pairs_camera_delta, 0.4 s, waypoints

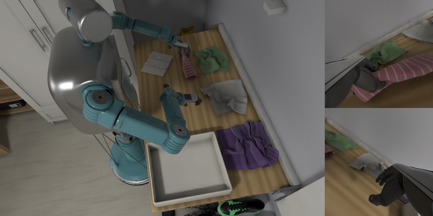R 160 -24 1224, 17 36 91, 96 -25 -9, 40, tips 15 19 124, 21 74 125, 4 74 125. L 148 -346 1496, 18 71 68, -95 31 -8, 9, tips 16 -37 124, 21 -62 125, 4 -62 125. Base. Camera 1915, -11 -54 -84

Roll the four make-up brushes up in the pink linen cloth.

R: position x=+0 y=+0 z=+0 grip=-1 thumb thumb_x=+0 thumb_y=+0 thumb_z=+0 index index_x=+0 index_y=+0 index_z=+0 middle middle_x=+0 middle_y=+0 middle_z=+0 | L: position x=+8 y=+2 z=+6 rotation rx=+0.7 ry=-1.4 rz=+1.4 grip=-9 thumb thumb_x=+1 thumb_y=-11 thumb_z=-3 index index_x=+0 index_y=+9 index_z=-3 middle middle_x=+0 middle_y=+3 middle_z=-1
